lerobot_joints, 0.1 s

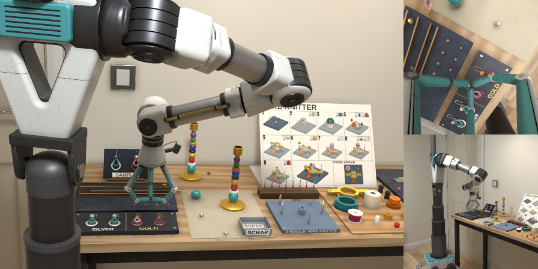R joints 64 51 -115 132 41 -71 -99, 342 -151 39, 6 1 -100, -97 -23 -6, 7, tips 0 -10 167, 8 5 166, -9 5 166. Torso joints 521. Base. Camera -911 -409 720, 94 9 -33, 12 -99 7
{"j1.pos": 64.0, "j2.pos": 51.3, "j3.pos": -115.3, "j4.pos": 132.5, "j5.pos": 41.0, "j6.pos": -70.8, "j7.pos": -98.9, "grip.pos": 4, "thumb_x.pos": 0.0, "thumb_y.pos": -10.3, "thumb_z.pos": 166.5, "index_x.pos": 8.2, "index_y.pos": 5.3, "index_z.pos": 166.4, "middle_x.pos": -8.5, "middle_y.pos": 5.1, "middle_z.pos": 166.4, "t1.pos": 521.4, "forward.pos": 0.0, "left.pos": 0.0, "turn_left.pos": 0.0}

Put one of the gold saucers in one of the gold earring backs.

{"j1.pos": 60.9, "j2.pos": 47.3, "j3.pos": -117.2, "j4.pos": 132.4, "j5.pos": 36.8, "j6.pos": -71.7, "j7.pos": -97.9, "grip.pos": 2, "thumb_x.pos": 0.0, "thumb_y.pos": -9.2, "thumb_z.pos": 166.0, "index_x.pos": 6.9, "index_y.pos": 4.4, "index_z.pos": 165.7, "middle_x.pos": -6.6, "middle_y.pos": 3.8, "middle_z.pos": 165.7, "t1.pos": 521.4, "forward.pos": 0.2, "left.pos": 0.1, "turn_left.pos": 0.0}
